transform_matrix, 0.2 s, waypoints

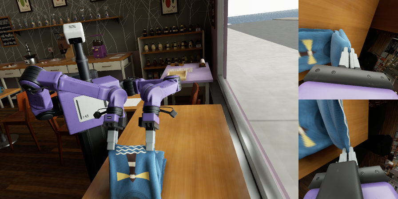R 529 -38 1008, 47 -39 -79, 61 -51 61, 9. L 629 80 1009, 47 -39 -79, 61 -51 61, 7. Base. Camera 1216 -183 1444, -84 41 -35, 47 88 -11
right matrix: 0.641 0.610 0.466 0.529 0.768 -0.506 -0.393 -0.038 -0.004 0.610 -0.793 1.008; gripper: 0.009
left matrix: 0.639 0.609 0.469 0.629 0.769 -0.505 -0.392 0.080 -0.002 0.611 -0.791 1.009; gripper: 0.007
base: 0.000 0.000 0.000

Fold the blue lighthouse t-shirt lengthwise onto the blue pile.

right matrix: 0.641 0.597 0.482 0.516 0.768 -0.499 -0.401 -0.026 0.001 0.628 -0.779 0.995; gripper: 0.005
left matrix: 0.640 0.602 0.478 0.615 0.769 -0.498 -0.402 0.092 -0.004 0.625 -0.781 0.995; gripper: 0.006
